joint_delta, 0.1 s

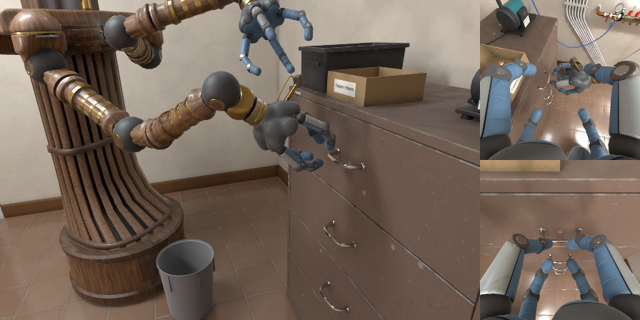R joints 3 60 8 59 35 -83 87, 1030 -172 856, 57 58 -58, 21 -79 -58, 47, tips 0 -34 179, 33 0 178, 0 33 178, -33 0 179. L joints -59 101 76 84 -54 -77 78, 902 -99 1080, 65 -44 -62, 0 -81 59, 130, tips 0 75 179, 74 0 179, 0 -74 179, -74 0 179. Torso joints 78. Camera 1248 -900 1130, -48 80 -37, 86 50 -4

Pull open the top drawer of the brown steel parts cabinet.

R488514499440494552484501t500500500i501500500m500501500r500500500 L500500500500500500500499t500500500i500500500m500500500r500500500
